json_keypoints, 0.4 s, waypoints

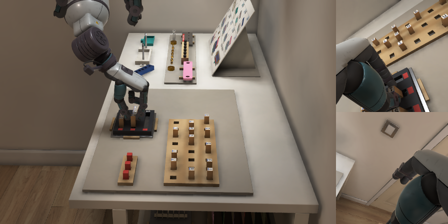R 669 -182 522, 0 0 -100, 100 0 0, 119, tips 21 -14 152, 30 130 154, 6 130 155. L 592 281 69, 0 2 -100, -97 -25 0, 2, tips 21 -42 153, 24 -72 155, 9 -56 79. Camera 984 -1036 768, -19 87 -45, 98 21 -1
{"right": {"points": [668.9, -182.3, 642.3, 599.5, -182.3, 522.2, 738.5, -182.3, 522.4], "thumb": [21.3, -13.6, 151.9], "index": [30.0, 129.6, 153.6], "middle": [5.7, 130.3, 154.5]}, "left": {"points": [592.4, 279.1, 188.5, 581.9, 278.3, 68.5, 602.9, 283.6, 68.6], "thumb": [21.4, -42.1, 152.8], "index": [24.0, -72.4, 155.0], "middle": [8.8, -55.8, 79.1]}}

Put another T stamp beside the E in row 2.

{"right": {"points": [669.0, -182.2, 642.0, 599.6, -182.2, 522.0, 738.6, -182.2, 522.0], "index": [30.0, 129.5, 153.6], "middle": [5.7, 130.2, 154.5]}, "left": {"points": [591.4, 282.5, 178.0, 581.6, 281.7, 58.0, 601.3, 286.8, 58.1], "thumb": [22.4, -50.1, 150.7], "index": [25.3, -62.7, 152.1], "middle": [8.7, -54.9, 79.6]}}
